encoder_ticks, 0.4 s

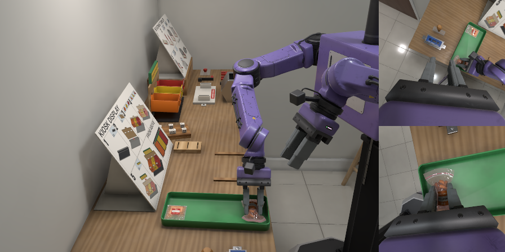R joints 79 5 78 79 62 60 -7, 489 145 24, 14 39 -91, 93 -36 -1, 28. L joints 148 80 49 131 59 89 19, 468 289 274, 50 -4 -87, -9 -100 0, 32. Torso joints 725. Base. Camera 880 960 725, -22 -87 -43, -96 26 -3
2952,2104,2937,2949,2754,2733,1969,28,3728,2960,2600,3543,2724,3059,2268,32,725,0,0,2048

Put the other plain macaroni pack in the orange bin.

3026,2141,2963,3025,2763,2792,2008,27,3728,2960,2600,3543,2724,3059,2268,32,725,0,0,2048
